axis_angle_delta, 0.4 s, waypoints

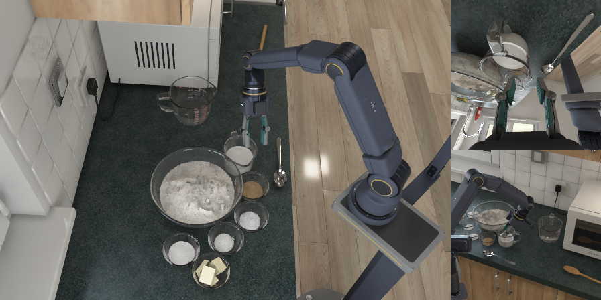R 451 108 116, -42 29 -86, -45 -89 -9, 40. Camera -53 741 1182, 41 -42 -81, -68 -74 4

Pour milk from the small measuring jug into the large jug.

position: 0.0 0.0 -3.7; rotation: -0.09 -0.12 -0.99 0.5; gripper: 2.2
